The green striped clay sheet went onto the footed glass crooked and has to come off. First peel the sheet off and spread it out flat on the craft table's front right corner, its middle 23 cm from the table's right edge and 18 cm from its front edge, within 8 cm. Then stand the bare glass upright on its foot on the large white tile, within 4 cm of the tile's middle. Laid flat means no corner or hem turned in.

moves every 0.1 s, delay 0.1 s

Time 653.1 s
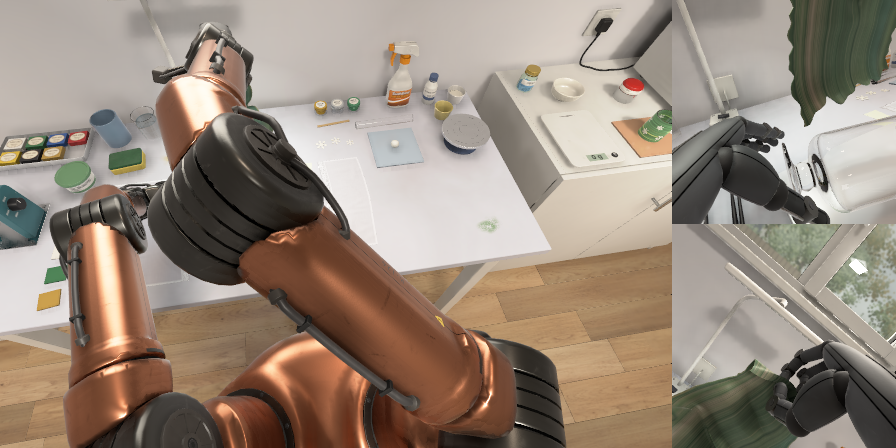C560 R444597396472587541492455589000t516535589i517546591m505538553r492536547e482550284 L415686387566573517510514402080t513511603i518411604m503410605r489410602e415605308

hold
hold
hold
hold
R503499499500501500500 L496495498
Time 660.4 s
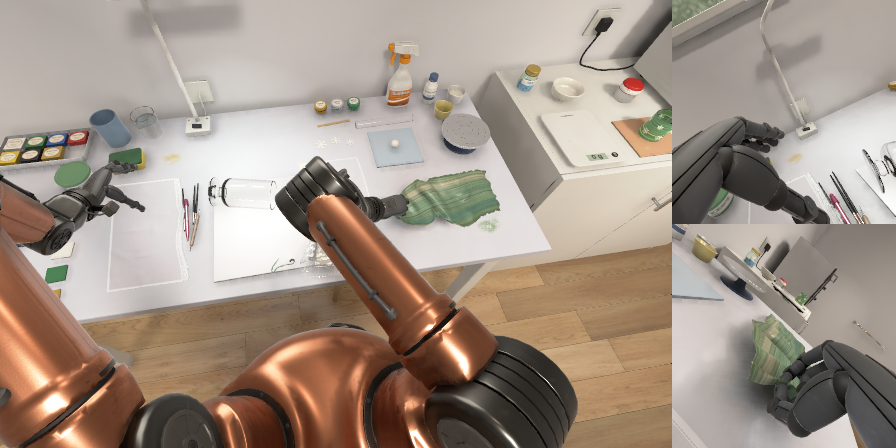C560 R543696375528592527592466520000t514535589i516546592m505538553r492536547e494599317 L388650361536584541530531410080t513511603i518411604m503410605r489410602e407557291

hold
hold
Rt502508495i502491494m500500501
Rt500497501i500501498m500498503r500499503
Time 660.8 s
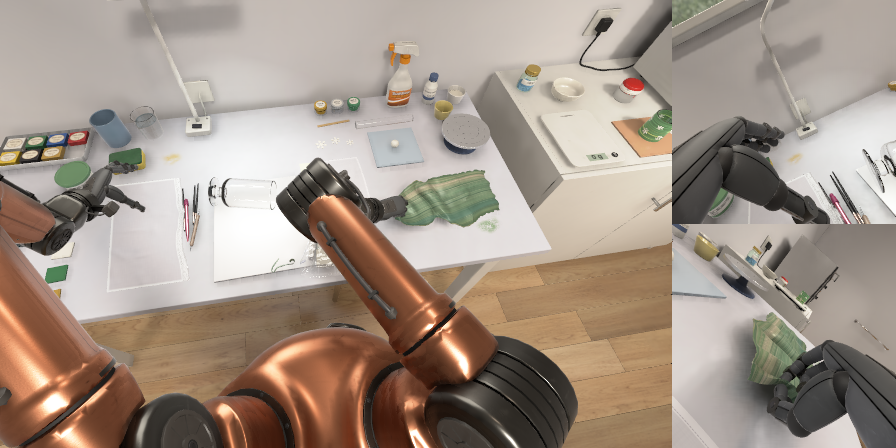C560 R543696375528592527592466521000t514535589i516546591m505538553r492536547e494599317 L388650361536584541530531410080t513511603i518411604m503410605r489410602e407557291

Rt499486502i498513500m500500505r500498506
Rt499482502i498517500m500500505r500498506
Rt499483500i498516500m500500505r500499505
Rt500491500i499508500m500500505r500500503
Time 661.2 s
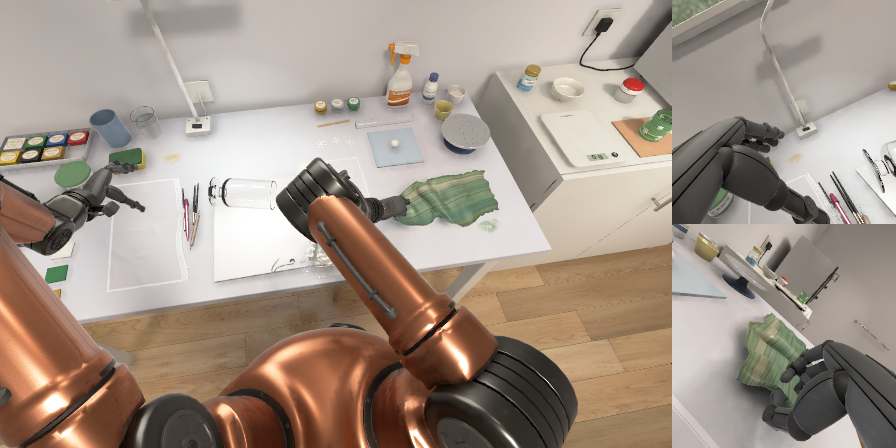C560 R543696375527592527592467521014t514521591i514559591m505537558r492534553e494599317 L388650361536584541530531410080t513511603i518411604m503410605r489410602e407557291

Ri500502500
Rm500500502
hold
hold
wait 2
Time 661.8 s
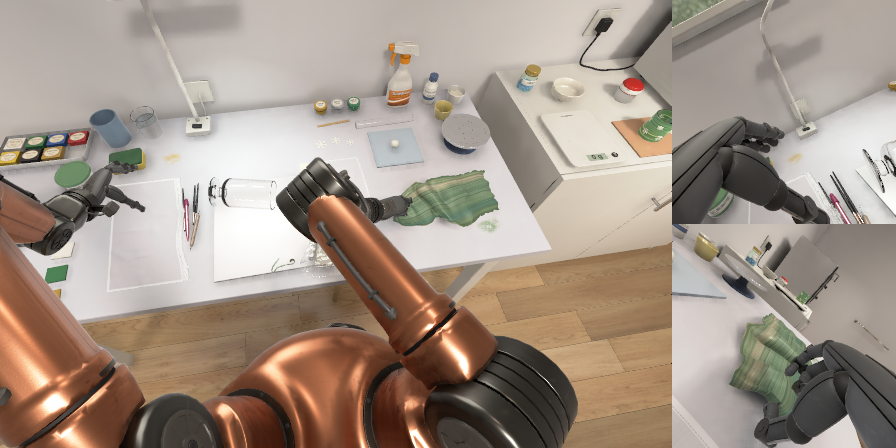C560 R543696375528592527592466521022t514515591i514564591m505537562r492534555e494599317 L388650361536584541530531410080t513511603i518411604m503410605r489410602e407557291

R497499499t499497500i499502500
R490496497
R485493496t499495500i499506500
R483490496t499496500
R484485496t500493504i500508505
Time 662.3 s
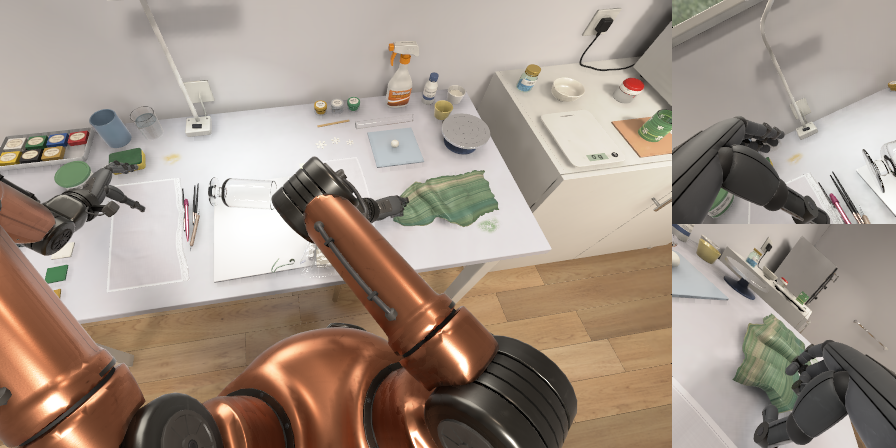C560 R539695374528592527592466521027t513512591i513566591m505537562r492534555e492597316 L388650361536584541530531410080t513511603i518411604m503410605r489410602e407557291

R488477497
R493475498t500494506i500506507
R496479499i500503504e496483495
R498486499t500497503
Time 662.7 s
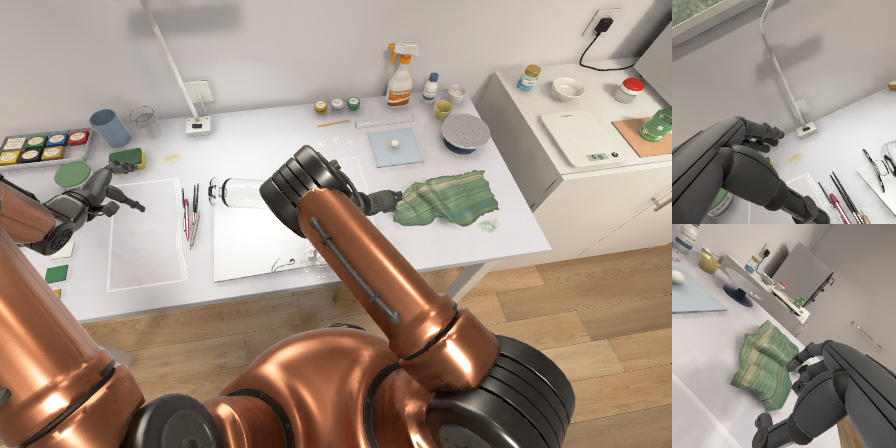C560 R533685373527592527592467521040t513504596i513576598m505537562r492534555e489587313 L388650361536584541530531410080t513511603i518411604m503410605r489410602e407557291

hold
hold
hold
Rt504502501i500502500m500500501
R500499500t524515502i501513499m499499513r500499506
